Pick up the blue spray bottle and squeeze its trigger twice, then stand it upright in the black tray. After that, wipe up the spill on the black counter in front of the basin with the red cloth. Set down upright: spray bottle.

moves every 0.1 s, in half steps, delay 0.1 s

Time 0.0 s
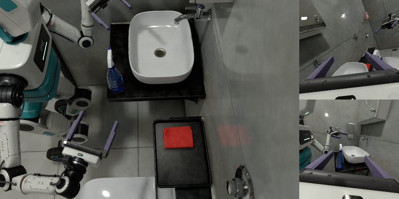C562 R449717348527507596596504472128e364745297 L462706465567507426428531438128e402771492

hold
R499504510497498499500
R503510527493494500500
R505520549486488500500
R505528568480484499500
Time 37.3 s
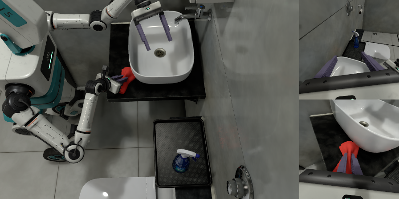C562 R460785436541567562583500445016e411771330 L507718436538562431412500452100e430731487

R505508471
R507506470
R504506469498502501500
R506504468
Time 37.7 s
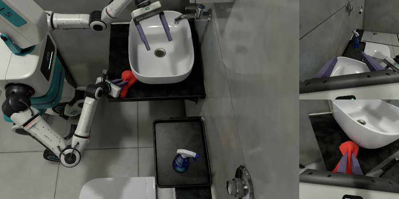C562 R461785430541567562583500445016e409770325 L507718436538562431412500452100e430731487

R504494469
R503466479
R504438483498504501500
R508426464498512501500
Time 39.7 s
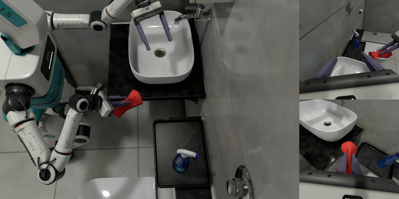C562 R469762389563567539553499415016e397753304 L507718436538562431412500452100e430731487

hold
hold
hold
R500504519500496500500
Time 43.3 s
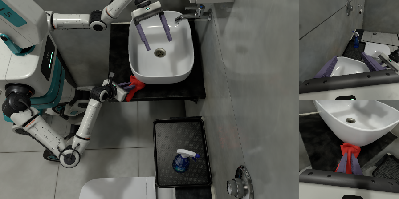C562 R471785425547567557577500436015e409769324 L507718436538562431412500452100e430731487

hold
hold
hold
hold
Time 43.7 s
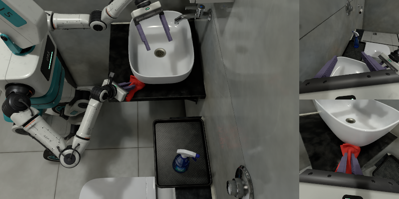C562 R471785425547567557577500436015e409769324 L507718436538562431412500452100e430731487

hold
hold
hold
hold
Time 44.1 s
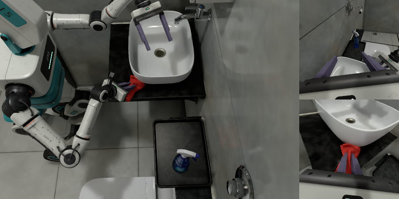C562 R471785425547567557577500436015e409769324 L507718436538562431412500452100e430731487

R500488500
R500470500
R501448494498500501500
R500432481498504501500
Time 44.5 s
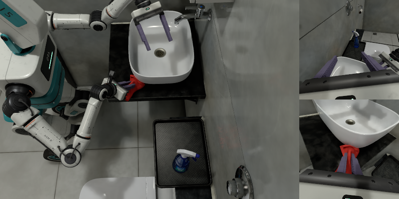C562 R471781424547568557577500436016e410768324 L507718436538562431412500452100e430731487

R498434452500512500500
R498446426500518500500
R498460408500522500500
R498470404500524500500
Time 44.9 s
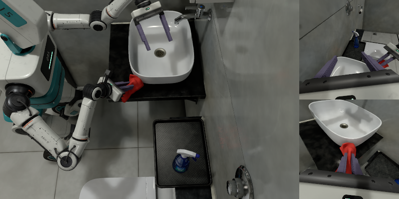C562 R471768412552568552570500429016e411761320 L507718436538562431412500452100e430731487

R497476407500524500500
R498480416500522500500
R500486436498518501500
R499490458498512501500
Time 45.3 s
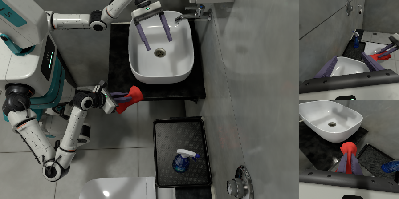C562 R470763393560567543558500418016e401756307 L507718436538562431412500452100e430731487

R499494477
R500498493500504500500
hold
hold
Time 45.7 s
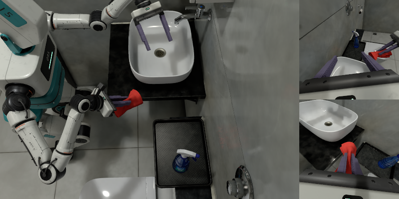C562 R470762389562568540554500416016e398754305 L507718436538562431412500452100e430731487

hold
hold
hold
hold
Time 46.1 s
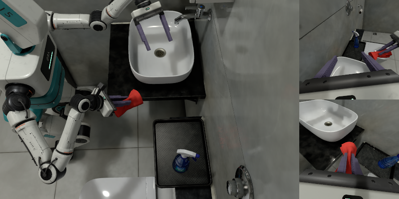C562 R470762389562568540554500416016e398754305 L507718436538562431412500452100e430731487

hold
hold
hold
R517506489500508500500
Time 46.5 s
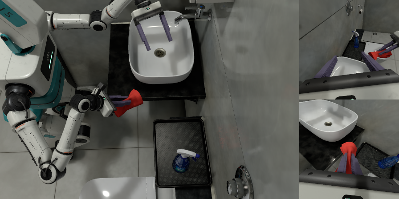C562 R470762389562568540554500416016e398754305 L507718436538562431412500452100e430731487

R537512476500514500500
R561522466501520497500
R577530458501526497500
R586540457501528497500
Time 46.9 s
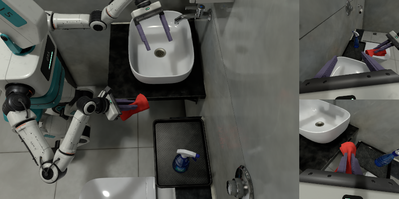C562 R480765384566567533545500411016e399755306 L507718436538562431412500452100e430731487

R592548458501528497500
R592554462501526497500
R591560468501524497500
R589566476501520497500
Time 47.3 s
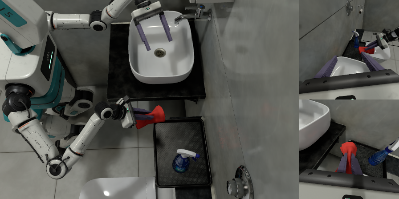C562 R499776375572567521528500404016e402760311 L507718436538562431412500452100e430731487

R587570480500518496500
R584572482498518497500
R583572485499516498500
R583570485501516497500
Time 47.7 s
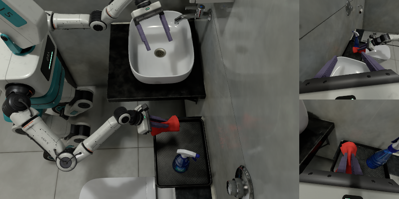C562 R518792370574566512516500401015e408766320 L507718436538562431412500452100e430731487

R579572485501516497500
R563576488501514497500
R547576491501510497500
R527576494499506498500
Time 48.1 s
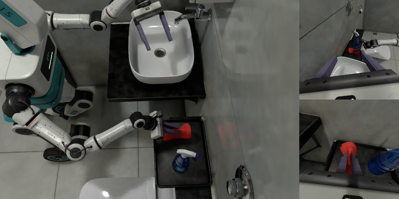C562 R534808367575565505506500400015e414770332 L507718436538562431412500452100e430731487

R515574498499504498500
R507562500
R503546501500500500540
R499526498500500500540
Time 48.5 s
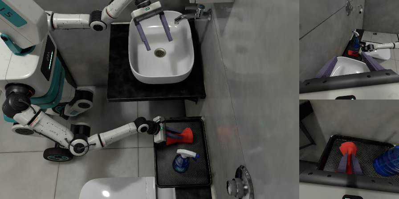C562 R537823367576565503505500400015e415773338 L507718436538562431412500452100e430731487

R497512499500502500540
R498504501501502502535
hold
hold
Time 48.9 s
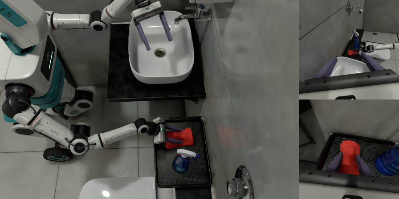C562 R537825367576565503505500400055e415774339 L507718436538562431412500452100e430731487

hold
hold
hold
hold
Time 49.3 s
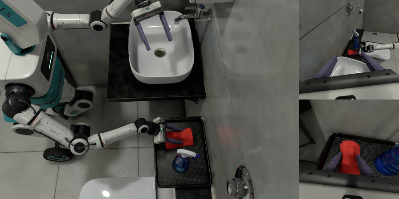C562 R537825367576565503504500400060e415774339 L507718436538562431412500452100e430731487

hold
hold
hold
hold
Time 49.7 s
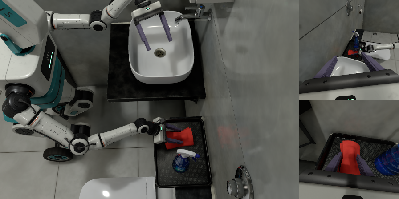C562 R537825367576565503504500400060e415774339 L507718436538562431412500452100e430731487

hold
hold
hold
hold
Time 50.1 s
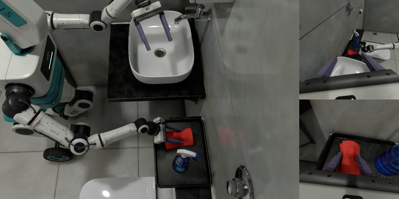C562 R537825367576565503504500400060e415774339 L507718436538562431412500452100e430731487

hold
hold
hold
hold
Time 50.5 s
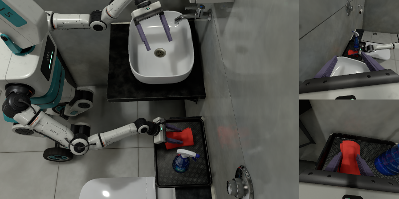C562 R537825367576565503504500400060e415774339 L507718436538562431412500452100e430731487

hold
hold
hold
hold
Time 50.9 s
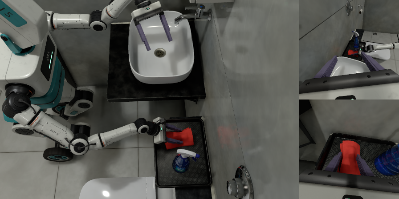C562 R537825367576565503504500400060e415774339 L507718436538562431412500452100e430731487

hold
hold
hold
hold
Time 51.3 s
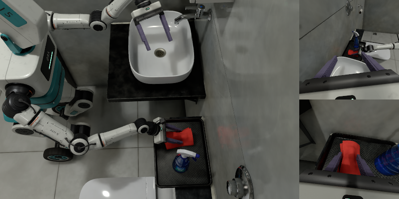C562 R537825367576565503504500400060e415774339 L507718436538562431412500452100e430731487

hold
hold
hold
hold
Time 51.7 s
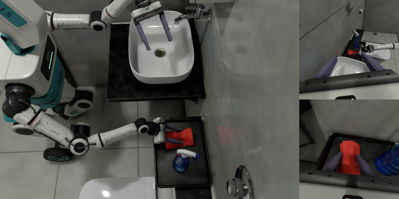C562 R537825367576565503504500400060e415774339 L507718436538562431412500452100e430731487

hold
hold
hold
hold
